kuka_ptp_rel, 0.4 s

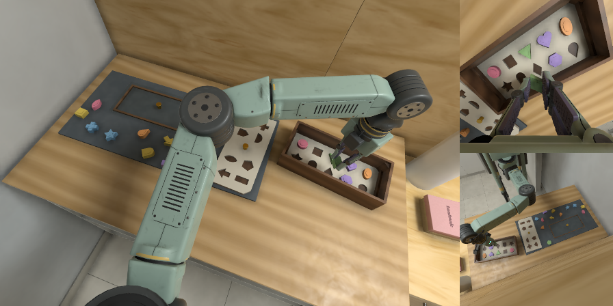R joints -11 103 85 81 77 97 -32, 721 -294 106, 0 0 -100, -64 -77 0, 21. Torso joints 617. Base. Camera 321 -78 660, 48 12 -87, 33 -94 5

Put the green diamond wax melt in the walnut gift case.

PTP_REL {A1 0.69, A2 -3.34, A3 3.23, A4 0.90, A5 2.79, A6 -3.39, A7 -0.02}
GRIP(0.0)
